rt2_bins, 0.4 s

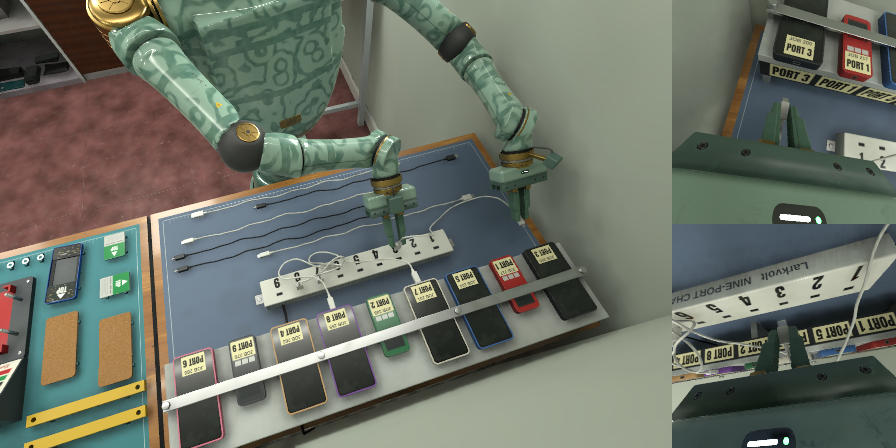R 535 86 98, 70 -14 -70, 19 98 -1, 15. L 621 367 119, 69 -12 -72, -18 -98 -1, 11. Base. Camera 781 -194 832, -42 21 -88, 47 88 -1

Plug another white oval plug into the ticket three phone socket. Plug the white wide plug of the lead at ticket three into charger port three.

0 133 131 116 128 128 128 255 149 121 133 128 128 128 254 128 128 128
